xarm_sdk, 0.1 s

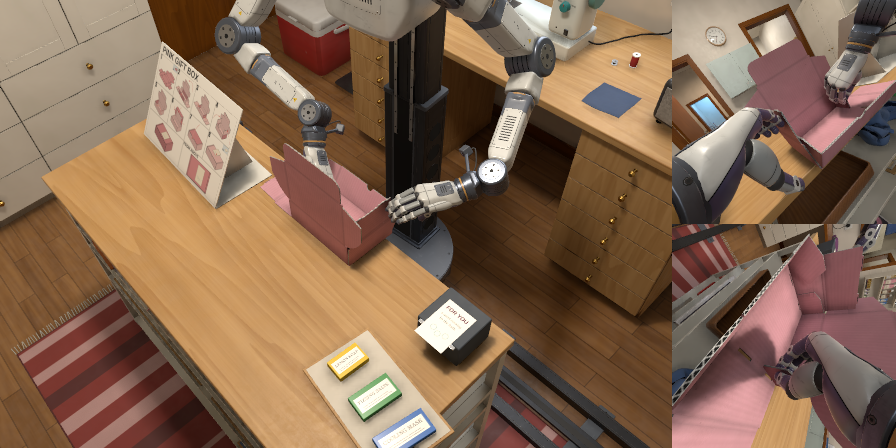R 385 36 879, 57 -18 -80, 19 98 -8, 0, tips 17 43 122, 22 55 125, 4 55 124, -12 54 123, -27 53 109. L 299 305 937, 42 -41 -81, -71 41 -57, 86, tips 15 3 124, 21 -100 124, 4 -96 125, -12 -97 122, -28 -97 106. Base. Camera 1082 917 2092, -43 -48 -77, -69 72 -7
right.set_servo_cartesian([384.7, 36.3, 879.4, -174.1, 36.1, 172.3])
right.set_gripper_position(0)
right.move_thumb(17.3, 42.8, 121.9)
right.move_index(21.7, 54.9, 124.9)
right.move_middle(3.7, 54.7, 123.9)
right.move_ring(-12.3, 54.3, 123.3)
right.move_little(-27.4, 53.2, 108.8)
left.set_servo_cartesian([299.4, 304.8, 937.4, -145.0, -6.8, -124.7])
left.set_gripper_position(760)
left.move_thumb(14.9, 2.6, 124.2)
left.move_index(21.1, -100.4, 123.6)
left.move_middle(3.8, -96.0, 125.1)
left.move_ring(-12.3, -96.8, 121.7)
left.move_little(-27.8, -97.5, 105.9)
base.move(0.0, 0.0, 0.0)

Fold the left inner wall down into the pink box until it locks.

right.set_servo_cartesian([383.9, 35.8, 873.8, -173.9, 36.0, 172.4])
right.move_thumb(19.3, 68.7, 107.9)
right.move_index(19.0, 32.2, 113.1)
right.move_middle(4.1, 50.1, 121.7)
right.move_ring(-12.6, 53.2, 122.9)
right.move_little(-27.3, 53.2, 108.7)
left.set_servo_cartesian([291.7, 280.2, 936.6, -142.4, -11.5, -117.0])
left.set_gripper_position(774)
left.move_thumb(15.0, 2.4, 124.1)
left.move_index(22.0, -101.8, 121.2)
left.move_ring(-12.4, -96.6, 121.7)
left.move_little(-27.7, -97.0, 106.1)
base.move(0.0, 0.1, 0.0)
